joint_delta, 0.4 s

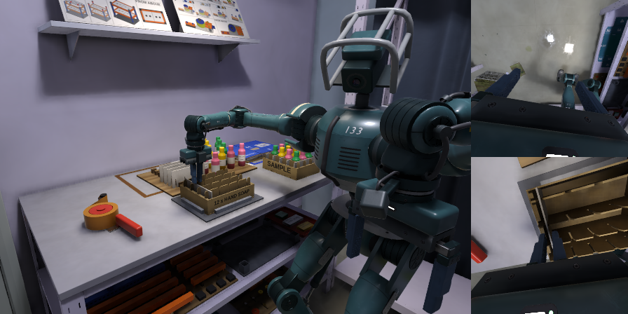R joints 90 69 -87 104 -89 94 -68, 438 -354 114, 0 0 -100, -97 -23 0, 13. L joints -24 122 28 95 119 -88 19, 426 406 239, 0 0 -100, 0 -100 0, 110. Torso joints 325. Base. Camera 774 610 512, -44 -85 -29, -89 46 0

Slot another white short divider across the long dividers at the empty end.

R530532525481518551576500 B500500500
